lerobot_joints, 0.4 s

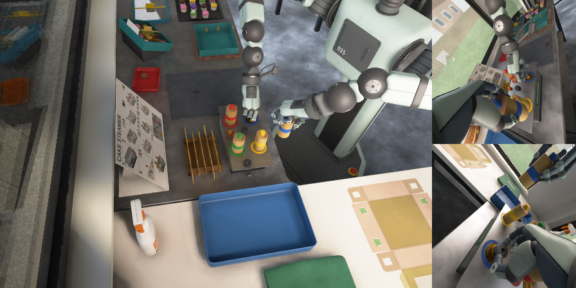R joints 118 34 51 115 26 2 -68, 466 -62 105, 0 -1 -100, 54 84 -1, 11, tips 14 22 91, 15 54 92, 6 38 53, -8 36 47. L joints 132 42 59 113 38 -19 -70, 471 93 231, 1 0 -100, -47 88 -1, 28, tips 13 -18 104, 21 -60 105, 4 -59 105, -8 -36 47. Torso joints 568. Base. Camera 968 436 929, -33 -46 -82, -84 54 4
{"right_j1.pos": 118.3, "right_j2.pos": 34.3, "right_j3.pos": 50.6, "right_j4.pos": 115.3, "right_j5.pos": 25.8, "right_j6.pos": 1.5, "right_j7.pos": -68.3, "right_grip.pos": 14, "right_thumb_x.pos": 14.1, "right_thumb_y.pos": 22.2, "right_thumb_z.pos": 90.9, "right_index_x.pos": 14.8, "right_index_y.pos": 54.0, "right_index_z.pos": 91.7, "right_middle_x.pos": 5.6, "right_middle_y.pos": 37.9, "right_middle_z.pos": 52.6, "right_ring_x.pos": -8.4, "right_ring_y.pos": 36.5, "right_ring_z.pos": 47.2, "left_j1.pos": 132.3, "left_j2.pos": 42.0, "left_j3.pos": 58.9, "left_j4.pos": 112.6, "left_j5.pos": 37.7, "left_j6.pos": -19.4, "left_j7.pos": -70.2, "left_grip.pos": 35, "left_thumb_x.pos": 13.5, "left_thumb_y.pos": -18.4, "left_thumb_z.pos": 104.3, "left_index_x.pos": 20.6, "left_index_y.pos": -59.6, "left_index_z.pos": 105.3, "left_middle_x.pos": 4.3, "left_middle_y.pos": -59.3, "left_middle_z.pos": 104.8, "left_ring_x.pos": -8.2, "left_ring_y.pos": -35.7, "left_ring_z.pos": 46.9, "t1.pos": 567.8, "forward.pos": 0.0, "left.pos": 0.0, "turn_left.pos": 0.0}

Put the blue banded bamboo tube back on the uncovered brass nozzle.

{"right_j1.pos": 117.4, "right_j2.pos": 34.0, "right_j3.pos": 50.2, "right_j4.pos": 115.1, "right_j5.pos": 25.2, "right_j6.pos": 2.2, "right_j7.pos": -68.7, "right_grip.pos": 0, "right_thumb_x.pos": 14.1, "right_thumb_y.pos": 28.7, "right_thumb_z.pos": 87.8, "right_index_x.pos": 16.5, "right_index_y.pos": 44.6, "right_index_z.pos": 86.9, "right_middle_x.pos": 5.6, "right_middle_y.pos": 38.0, "right_middle_z.pos": 52.5, "right_ring_x.pos": -8.4, "right_ring_y.pos": 36.1, "right_ring_z.pos": 47.2, "left_j1.pos": 132.3, "left_j2.pos": 42.0, "left_j3.pos": 58.9, "left_j4.pos": 112.6, "left_j5.pos": 37.7, "left_j6.pos": -19.4, "left_j7.pos": -70.2, "left_grip.pos": 17, "left_thumb_x.pos": 14.5, "left_thumb_y.pos": -38.1, "left_thumb_z.pos": 98.8, "left_index_x.pos": 18.7, "left_index_y.pos": -49.6, "left_index_z.pos": 103.3, "left_middle_x.pos": 4.4, "left_middle_y.pos": -50.3, "left_middle_z.pos": 101.5, "left_ring_x.pos": -8.1, "left_ring_y.pos": -35.3, "left_ring_z.pos": 47.2, "t1.pos": 567.8, "forward.pos": 0.0, "left.pos": 0.0, "turn_left.pos": 0.0}
